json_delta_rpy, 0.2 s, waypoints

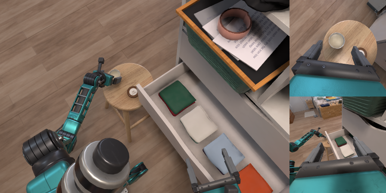R 415 -67 987, 37 87 -34, 93 -36 11, 94. L 390 566 542, 49 29 -82, 51 -86 0, 94. Camera 245 -85 1721, 17 35 -92, 82 -57 -6

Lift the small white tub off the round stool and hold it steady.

{"left": {"position": {"x": 9.7, "y": 8.0, "z": -15.0}}}
